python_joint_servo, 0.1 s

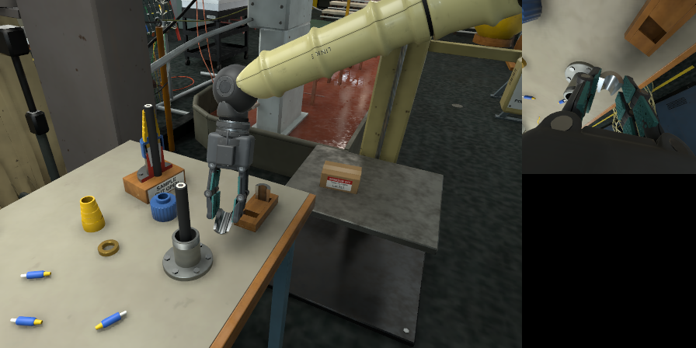R joints 109 46 46 85 131 66 73, 779 -325 86, -22 30 -93, -81 -59 0, 37. Torso joints 674. Camera 346 19 513, 60 -60 -53, -69 -72 4
arm.servo_j([1.894, 0.797, 0.802, 1.483, 2.290, 1.153, 1.278])
arm.gripper.move(0.037)
torso.move(0.674)

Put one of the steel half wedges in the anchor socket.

arm.servo_j([1.986, 0.774, 0.732, 1.593, 2.100, 1.090, 1.310])
arm.gripper.move(0.027)
